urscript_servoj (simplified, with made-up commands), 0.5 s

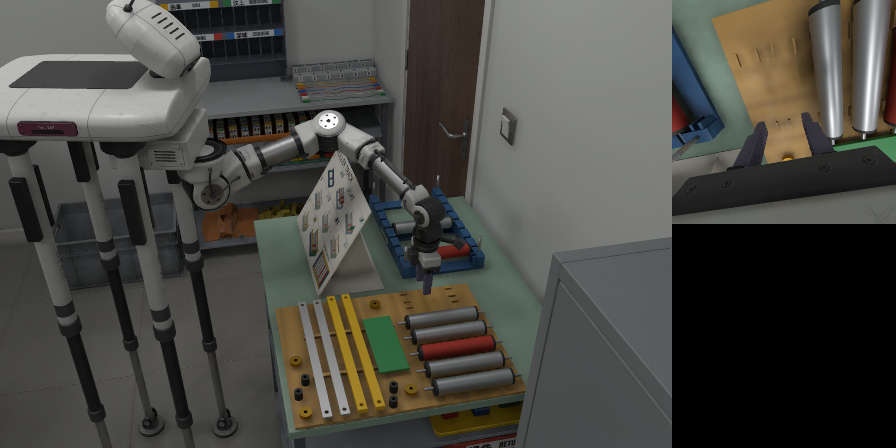R joints -31 107 114 84 -110 -69 -60, 817 -65 85, 0 0 -100, 26 -97 0, 48. Torso joints 675. Base. Camera 705 -1463 1169, -7 84 -54, 100 7 -2
servoj([-0.5467, 1.8619, 1.9875, 1.4675, -1.9273, -1.2092, -1.0557])
rq_move(143)
set_torso([0.675])
set_base([0.000, 0.000, 0.0000])

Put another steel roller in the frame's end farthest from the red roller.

servoj([-0.3605, 1.8056, 2.0032, 1.3295, -1.9230, -1.2260, -1.1089])
